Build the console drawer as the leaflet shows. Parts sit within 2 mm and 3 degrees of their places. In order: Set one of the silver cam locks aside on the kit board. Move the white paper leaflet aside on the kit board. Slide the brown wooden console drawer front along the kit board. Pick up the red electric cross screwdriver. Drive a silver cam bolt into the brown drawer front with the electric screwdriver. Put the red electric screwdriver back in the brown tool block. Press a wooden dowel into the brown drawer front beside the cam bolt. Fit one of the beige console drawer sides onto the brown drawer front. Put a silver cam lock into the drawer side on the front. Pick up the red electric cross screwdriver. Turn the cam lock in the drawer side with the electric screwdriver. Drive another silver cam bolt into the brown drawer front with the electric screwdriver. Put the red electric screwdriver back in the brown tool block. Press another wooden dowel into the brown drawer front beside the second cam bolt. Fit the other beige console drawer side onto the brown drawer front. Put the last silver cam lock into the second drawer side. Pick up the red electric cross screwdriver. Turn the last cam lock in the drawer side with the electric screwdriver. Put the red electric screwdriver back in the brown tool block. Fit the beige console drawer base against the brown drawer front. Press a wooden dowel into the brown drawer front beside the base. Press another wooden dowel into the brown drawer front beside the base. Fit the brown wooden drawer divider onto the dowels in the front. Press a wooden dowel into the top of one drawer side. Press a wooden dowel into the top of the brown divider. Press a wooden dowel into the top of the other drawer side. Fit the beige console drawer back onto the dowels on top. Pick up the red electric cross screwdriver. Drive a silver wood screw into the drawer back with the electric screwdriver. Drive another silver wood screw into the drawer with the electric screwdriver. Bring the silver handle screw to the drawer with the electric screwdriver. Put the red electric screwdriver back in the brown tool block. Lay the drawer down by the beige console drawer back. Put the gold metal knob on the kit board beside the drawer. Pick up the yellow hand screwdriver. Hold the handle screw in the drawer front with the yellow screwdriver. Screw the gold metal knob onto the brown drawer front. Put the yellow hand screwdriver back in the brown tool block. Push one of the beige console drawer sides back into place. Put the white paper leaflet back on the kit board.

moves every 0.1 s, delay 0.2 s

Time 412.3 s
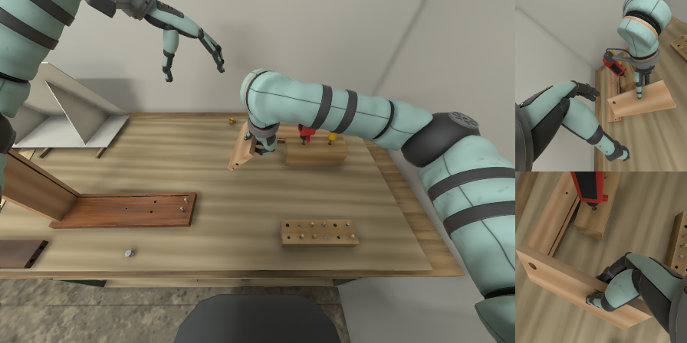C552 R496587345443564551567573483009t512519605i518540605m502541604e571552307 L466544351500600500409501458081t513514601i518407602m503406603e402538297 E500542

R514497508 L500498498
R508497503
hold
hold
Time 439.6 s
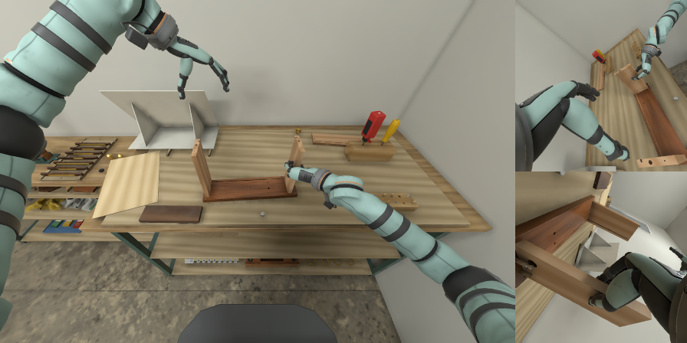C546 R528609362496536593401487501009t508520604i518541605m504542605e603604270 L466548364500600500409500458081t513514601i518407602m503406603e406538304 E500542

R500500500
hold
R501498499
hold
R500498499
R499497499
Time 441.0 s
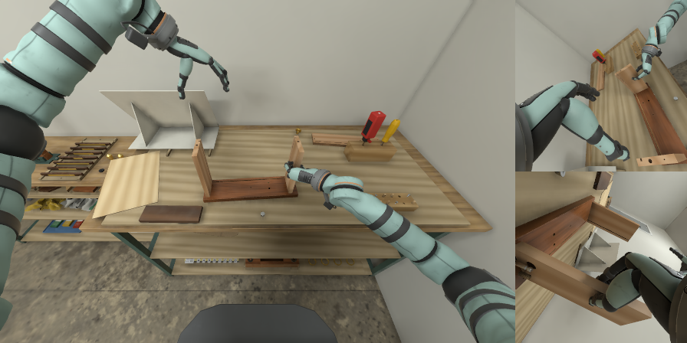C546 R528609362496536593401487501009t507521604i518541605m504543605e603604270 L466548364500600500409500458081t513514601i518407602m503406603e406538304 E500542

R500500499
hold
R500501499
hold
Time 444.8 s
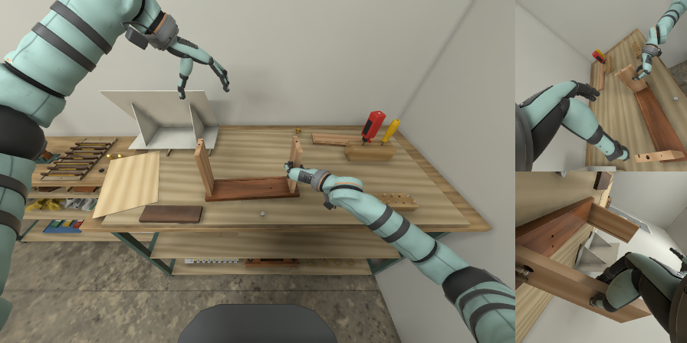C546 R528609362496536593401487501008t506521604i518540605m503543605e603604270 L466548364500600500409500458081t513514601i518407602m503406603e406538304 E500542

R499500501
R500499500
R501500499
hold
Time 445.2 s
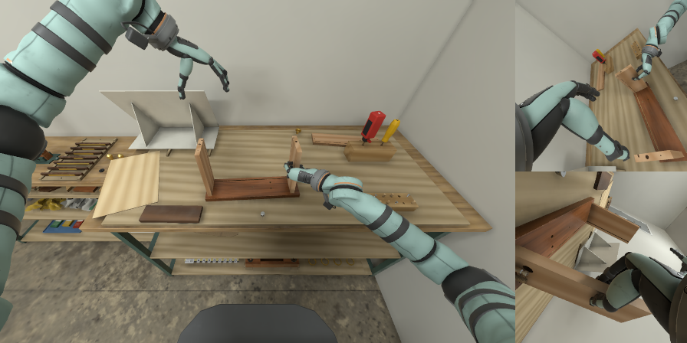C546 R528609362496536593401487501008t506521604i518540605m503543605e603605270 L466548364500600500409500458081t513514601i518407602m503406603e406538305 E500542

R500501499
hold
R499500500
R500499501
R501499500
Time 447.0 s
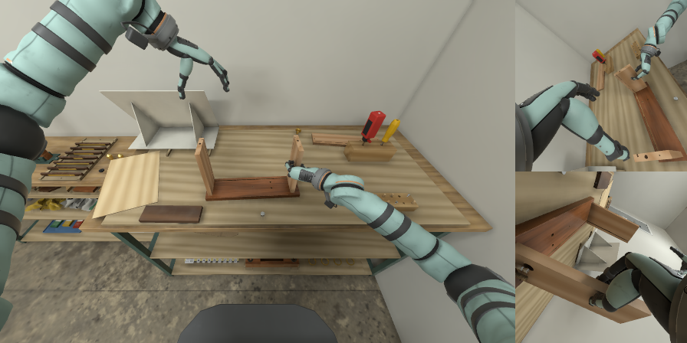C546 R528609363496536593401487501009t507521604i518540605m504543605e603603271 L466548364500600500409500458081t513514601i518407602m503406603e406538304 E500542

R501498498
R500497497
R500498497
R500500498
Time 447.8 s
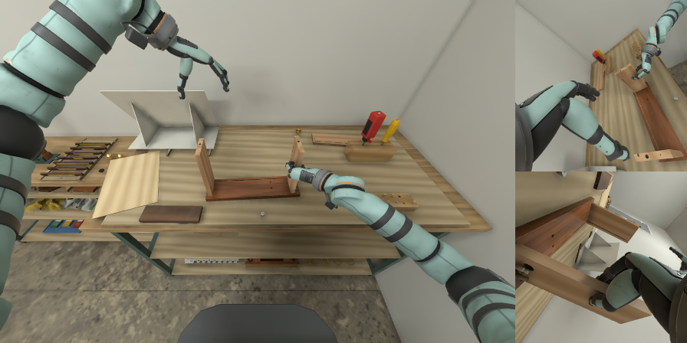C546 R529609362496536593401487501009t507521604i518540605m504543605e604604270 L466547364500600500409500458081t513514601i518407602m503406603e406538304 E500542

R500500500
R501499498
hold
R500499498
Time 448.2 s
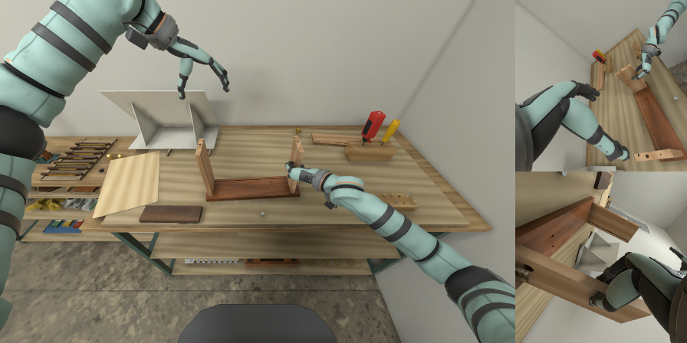C546 R529609362496536593401487501009t507521604i518540605m504543605e604604270 L466548364500600500409500458081t513514601i518407602m503406603e406538304 E500542

R499497497
R499498497
R499498498
R498497498
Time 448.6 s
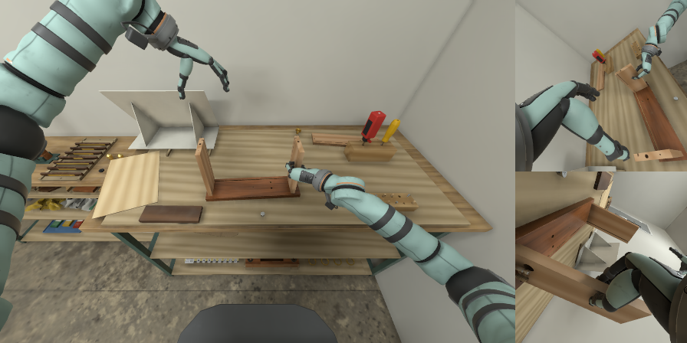C546 R529609361496536593401487501009t507521604i518540605m504543605e604604269 L466548364500600500409500458081t513514601i518407602m503406603e406538304 E500542

hold
R500499499
R500500499
R500501498
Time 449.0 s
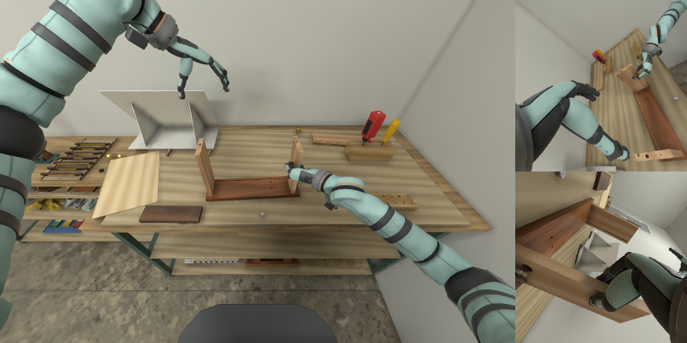C546 R528609361496536593401487501009t507521604i518540605m504543605e604604269 L466548363500600500409500458081t513514601i518407602m503406603e406538304 E500542

R500501499
hold
R500500501
R500499501
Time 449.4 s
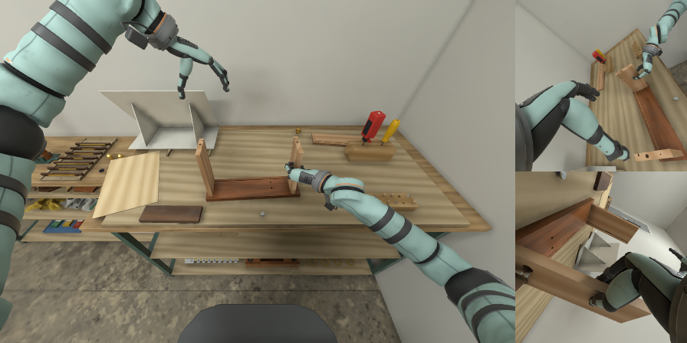C546 R528609361496536593401487501009t507521604i518540605m504543605e604604269 L466547364500600500409500458081t513514601i518407602m503406603e406538304 E500542

R499498500
hold
R498498500
R498498499
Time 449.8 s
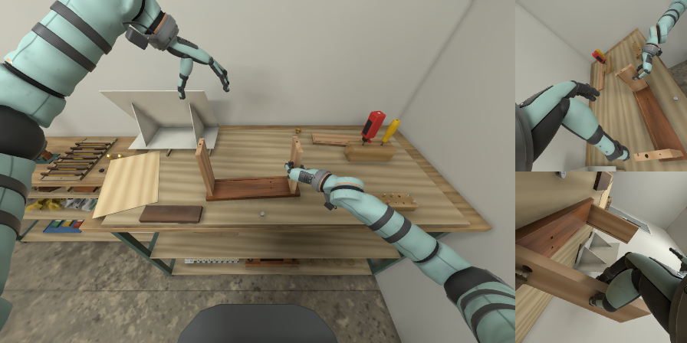C546 R528609361496536593401487501009t507521604i518540605m504543605e603604270 L466548364500600500409500458081t513514601i518407602m503406603e406538304 E500542

hold
R500500499
R500500498
hold
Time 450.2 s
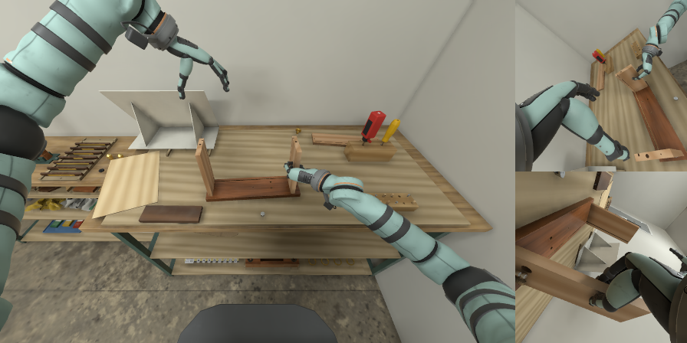C546 R528609361496536593401487501009t507521604i518540605m504543605e603604270 L466548364500600500409500458081t513514601i518407602m503406603e406538304 E500542

R500500499
R500499500t508531488i498482490m501489494
R499498501
hold
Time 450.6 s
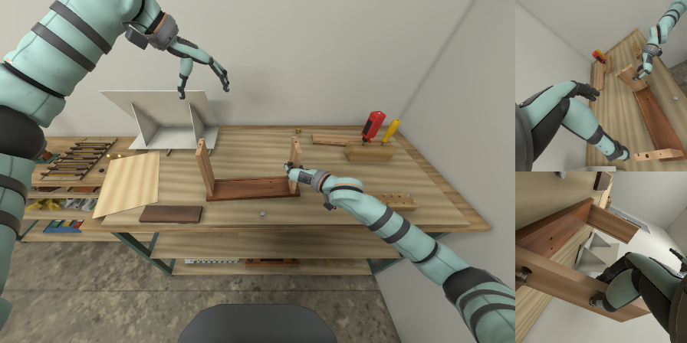C546 R528609361496536593401487501008t506521604i518540605m503543605e603604270 L466548364500600500409500458081t513514601i518407602m503406603e406538304 E500542

R500498500m503491495
R500497501
R499498500
R499500498t508531488m500489493
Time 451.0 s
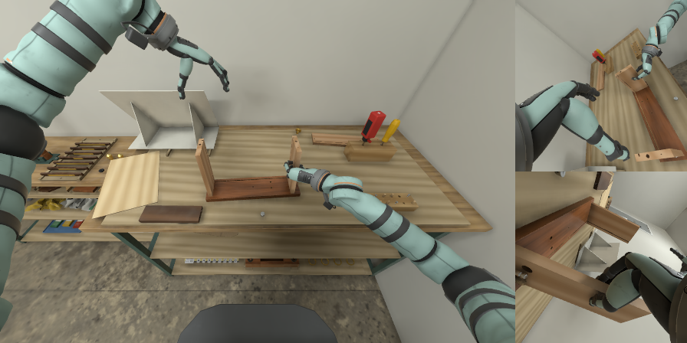C546 R527609362496536593401488501009t507521604i517540605m505543605e603604270 L466548364500600500409500458081t513514601i518407602m503406603e406538304 E500542

hold
R500500499
R500500500m502490495
hold
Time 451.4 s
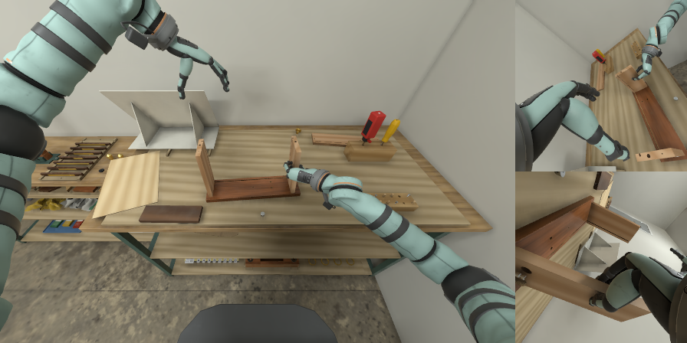C546 R527609362496536593401488501009t507521604i517540605m502543605e603604270 L466548364500600500409500458081t513514601i518407602m503406603e406538304 E500542

R500500499
R500501499m498487492
R501501499
R501501499
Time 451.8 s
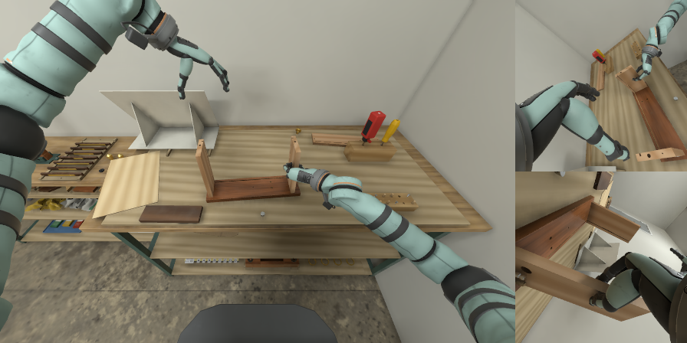C546 R527609362496536593401487501008t507521604i517540605m507543605e603604270 L466548364500600500409500458081t513514601i518407602m503406603e406538304 E500542

Rt510531488m501489493
R500500499500500499500m501490494
R500501499501500498500
R500502499501500498500
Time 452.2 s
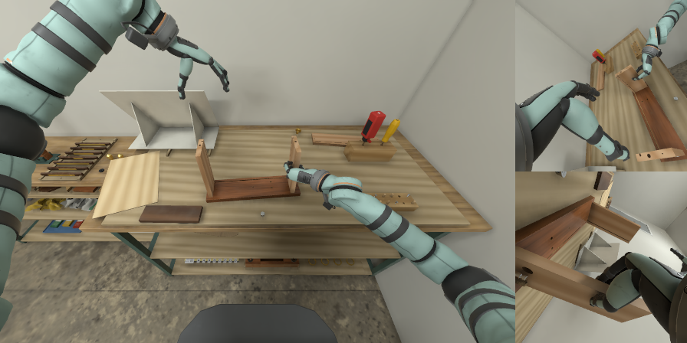C546 R527609362496536593401488501008t506521604i517540605m502543605e603604270 L466548364500600500409500458081t513514601i518407602m503406603e406538304 E500542

R500502499501500498500m500488493
R500503499500500498500
R501502500
R501501500t511531488m501490494
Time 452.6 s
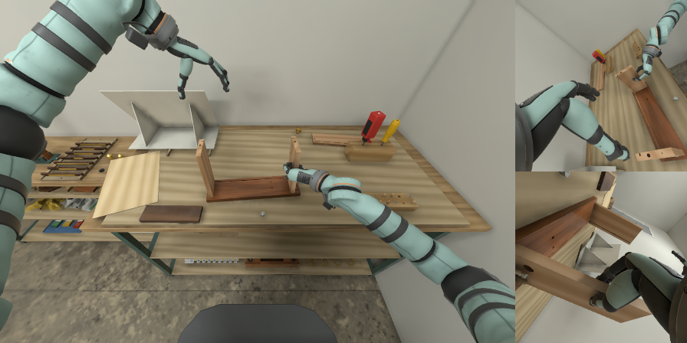C546 R527610362497534594400491501008t506521604i517540605m504543605e603605270 L466548364500600500409500458081t513514601i518407602m503406603e406538305 E500542

hold
R500500499
hold
hold
hold
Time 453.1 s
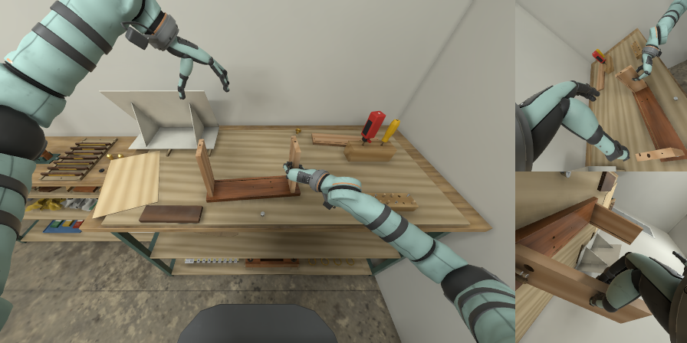C546 R527609362497535594400491501008t507521604i517540605m504543605e603604271 L466548364500600500409500458081t513514601i518407602m503406603e406538305 E500542

R501500499
R501499499
R501499499
R499498499
hold
R499498499
R499497500
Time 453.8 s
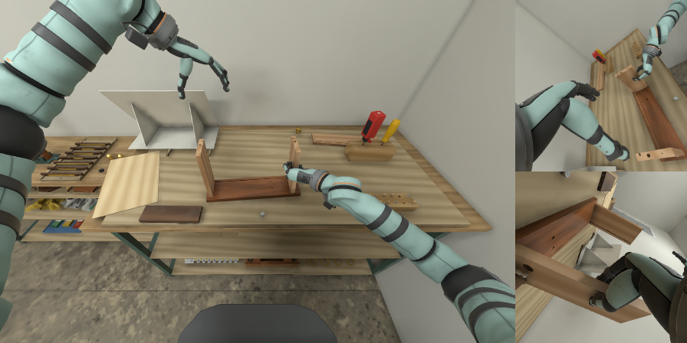C546 R527609362498535594400491501009t507521604i517540605m504543605e603604270 L466548364500600500409500458081t513514601i518407602m503406603e406538304 E500542

R500497500
R501499499
R500500499
R500500499
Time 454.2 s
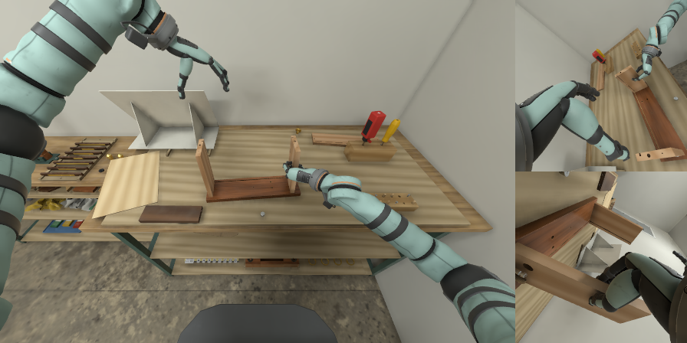C546 R527609362498535594400491501009t508521604i517540605m504543605e603604271 L466548363500600500409500458081t513514601i518407602m503406603e406538304 E500542

R500501499
R499501499
hold
R501499500
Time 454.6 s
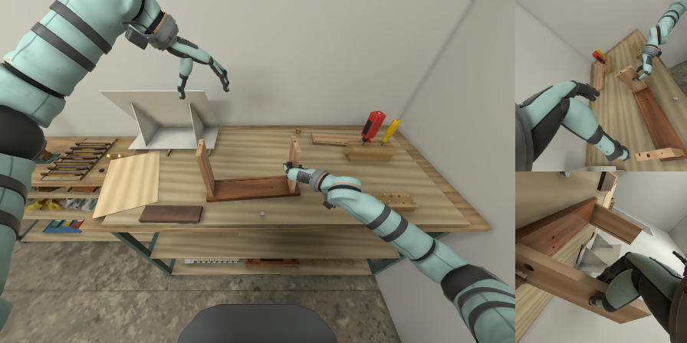C546 R527609362498535594400491501009t507521604i517540605m504543605e603604271 L466547364500600500409500458081t513514601i518407602m503406603e406538304 E500542

R503498500
hold
R501498499
R500498497
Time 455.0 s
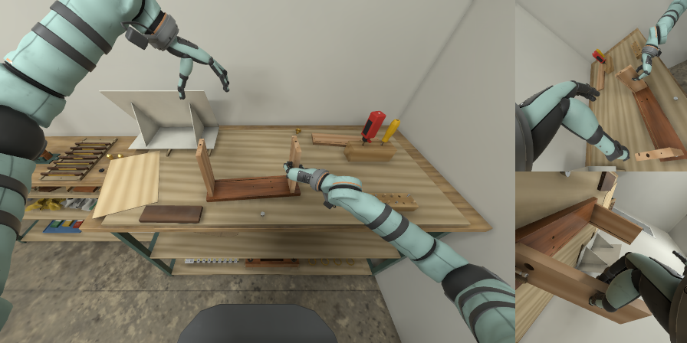C546 R527609362498535594400491501009t508521604i517541605m504543605e603604271 L466548364500600500409500458081t513514601i518407602m503406603e406538304 E500542

hold
R499499499
R499500499
R500500498
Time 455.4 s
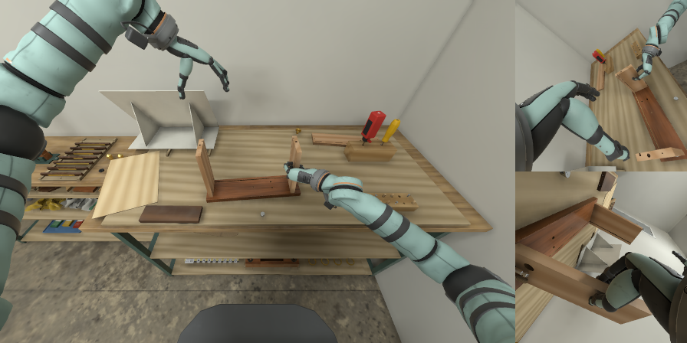C546 R527609361498535594400491501009t508521604i517541605m504543605e603604270 L466548363500600500409500458081t513514601i518407602m503406603e406538304 E500542

hold
hold
hold
hold
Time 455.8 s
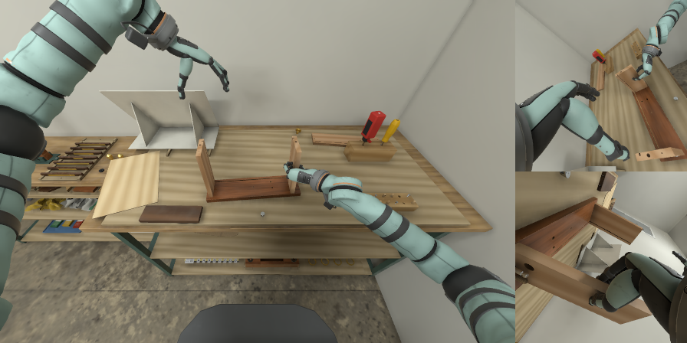C546 R527609362498535594400491501009t507521604i517541605m504543605e603604270 L466548364500600500409500458081t513514601i518407602m503406603e406538304 E500542

hold
hold
hold
hold
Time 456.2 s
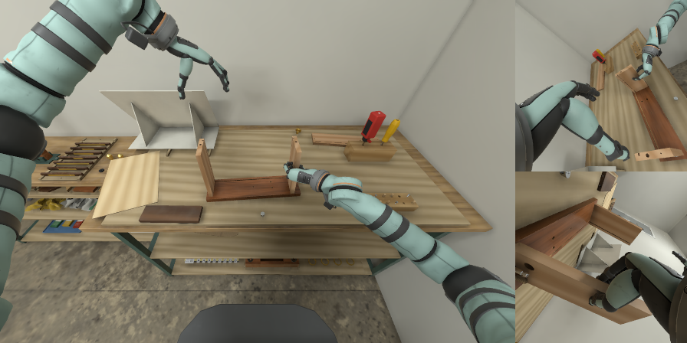C546 R527609362498535594400491501009t507521604i517541605m504543605e603604270 L466548364500600500409500458081t513514601i518407602m503406603e406538304 E500542

hold
hold
hold
hold
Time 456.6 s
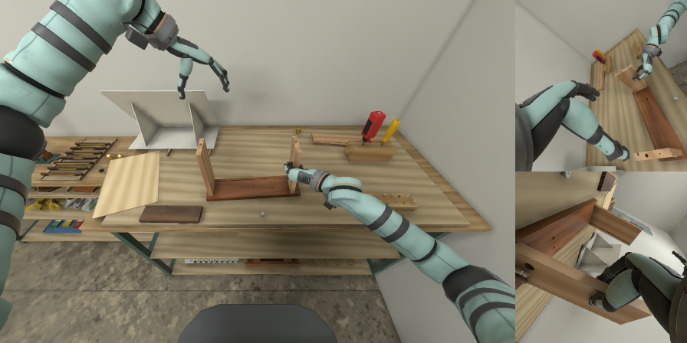C546 R527609362498535594400491501009t507521604i517541605m504543605e603604270 L466548364500600500409500458081t513514601i518407602m503406603e406538304 E500542

hold
hold
hold
hold
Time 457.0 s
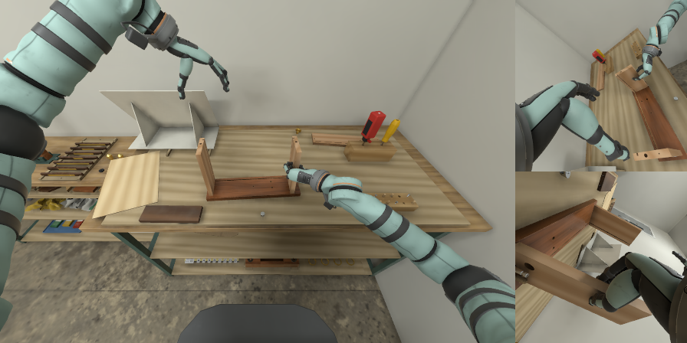C546 R527609362498535594400491501009t507521604i517541605m504543605e603604270 L466548364500600500409500458081t513514601i518407602m503406603e406538304 E500542

hold
hold
hold
hold
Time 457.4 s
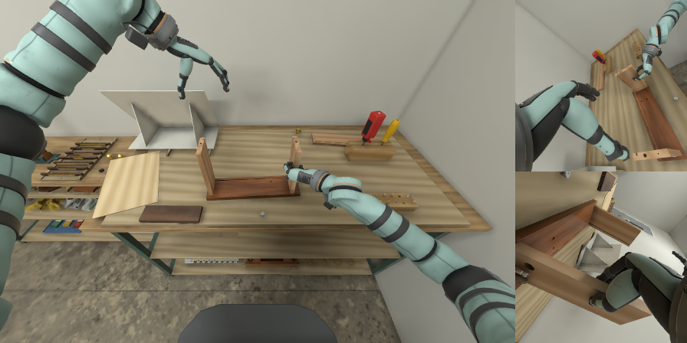C546 R527609362498535594400491501009t507521604i517541605m504543605e603604270 L466548364500600500409500458081t513514601i518407602m503406603e406538304 E500542

hold
hold
hold
hold
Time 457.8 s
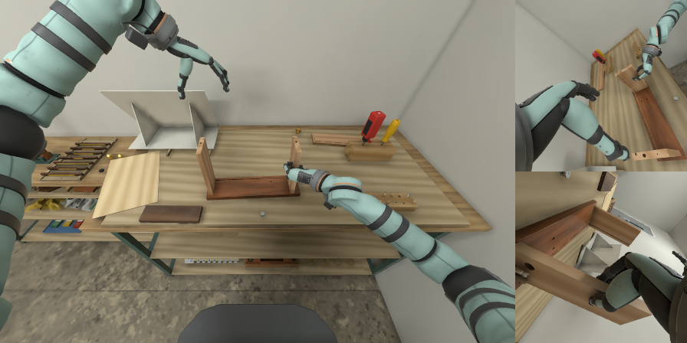C546 R527609362498535594400491501009t507521604i517541605m504543605e603604270 L466548364500600500409500458081t513514601i518407602m503406603e406538304 E500542

hold
hold
hold
hold
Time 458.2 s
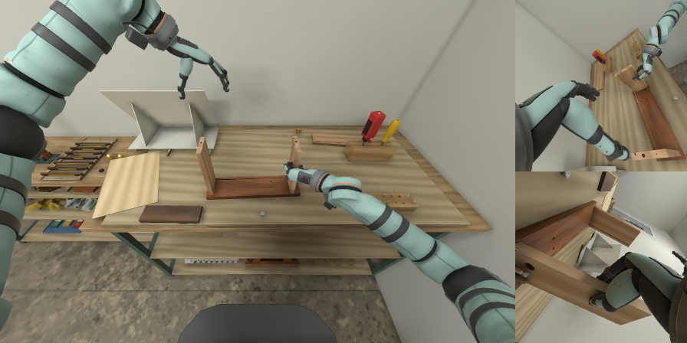C546 R527609362498535594400491501009t507521604i517541605m504543605e603604270 L466548364500600500409500458081t513514601i518407602m503406603e406538304 E500542

hold
hold
hold
hold
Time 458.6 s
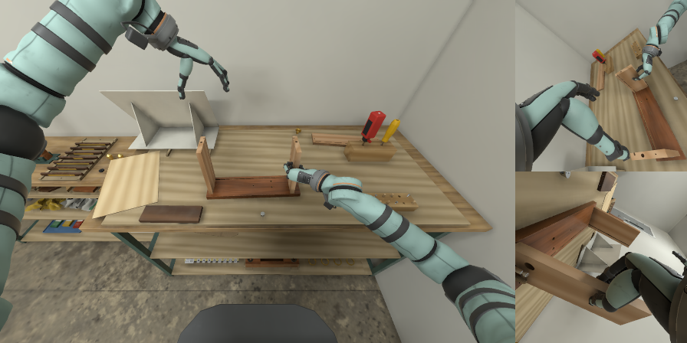C546 R527609362498535594400491501009t507521604i517541605m504543605e603604270 L466548364500600500409500458081t513514601i518407602m503406603e406538304 E500542

hold
hold
hold
hold
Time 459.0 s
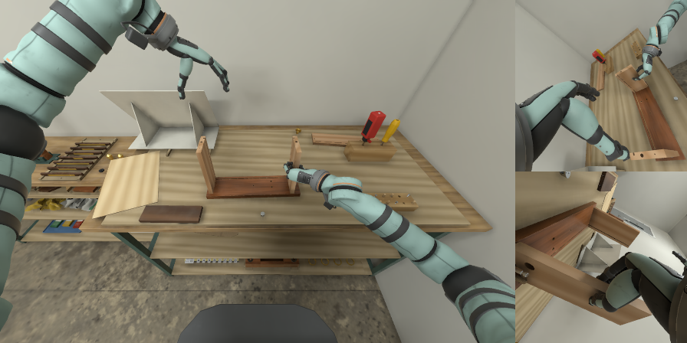C546 R527609362498535594400491501009t507521604i517541605m504543605e603604270 L466548364500600500409500458081t513514601i518407602m503406603e406538304 E500542

hold
Rt508531488m500489494
hold
hold
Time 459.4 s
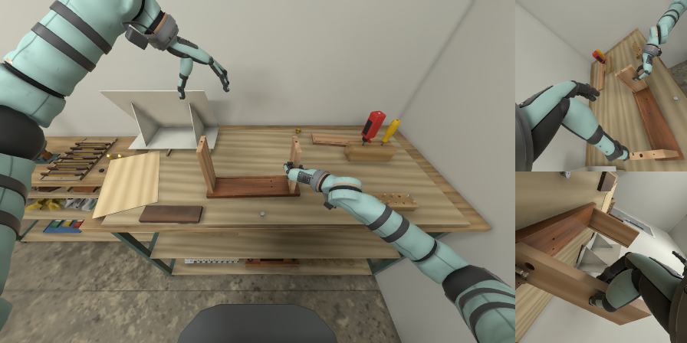C546 R527609362498535594400491501009t507521604i517541605m504543605e603604270 L466548364500600500409500458081t513514601i518407602m503406603e406538304 E500542

Rm498487492
R500499499
R499493499
R499485499t509531488m500489494
